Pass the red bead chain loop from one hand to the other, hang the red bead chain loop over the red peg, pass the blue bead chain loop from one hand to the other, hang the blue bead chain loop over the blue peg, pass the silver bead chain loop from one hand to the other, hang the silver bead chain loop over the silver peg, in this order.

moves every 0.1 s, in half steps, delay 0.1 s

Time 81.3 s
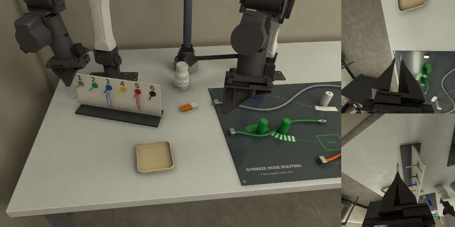C542 R421607397514599492513506599000 L530595358494594466518535592016

hold
hold
hold
hold
hold
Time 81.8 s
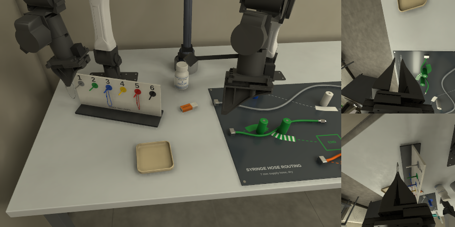C542 R421607397514599492513506599000 L530595358494594466518535592016

hold
R495500504
R496502506
R497506514
R498508522498498505500
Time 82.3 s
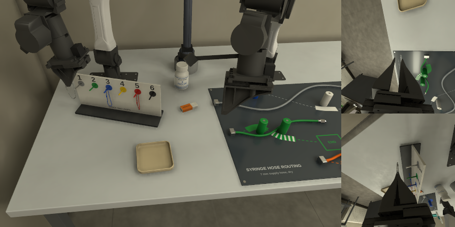C542 R421607398514599492513506599000 L530595358494594466518535592016

R499510537500498504500
R501508547501498504500
R501508547
R502508542
R498510533499498503500
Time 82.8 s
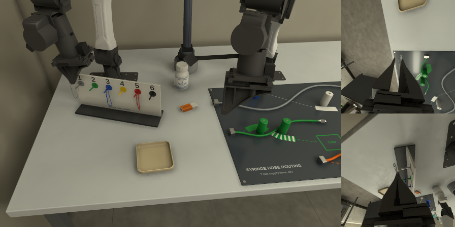C542 R422609403514599492513506599000 L530595358494594466518535592016

R496512523497498503500
R496512517
R498510511
hold
hold
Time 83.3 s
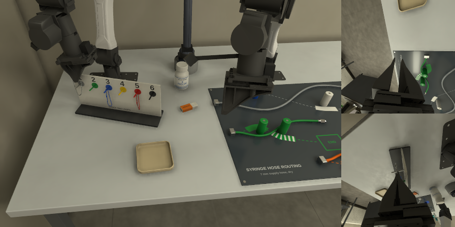C542 R423610408514599493513505599000 L530595358494594466518535592016

hold
hold
hold
hold
hold
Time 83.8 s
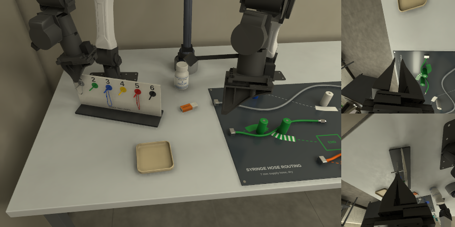C542 R423611408514599492513506599000 L530595358494594466518535592016

hold
hold
hold
hold
R494502500497498503512
